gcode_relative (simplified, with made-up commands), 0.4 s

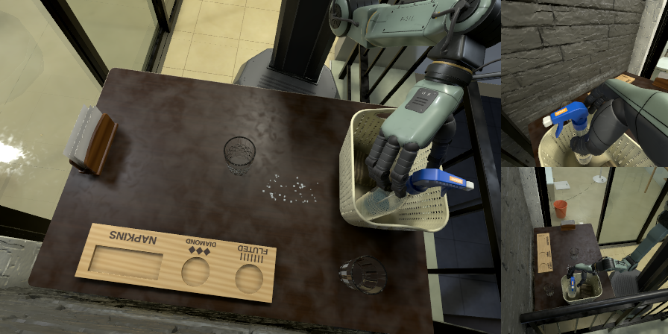R 662 319 944, 40 45 -80, 75 -66 0, 65, tips 19 14 148, 28 98 150, 5 98 150, -16 99 145. Base. Camera 929 70 1401, -36 -7 -93, -35 93 6

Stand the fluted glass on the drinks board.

G91 G1 X-19.6 Y-23.6 Z40.1 A0.0 B0.0 C0.0 S66.6
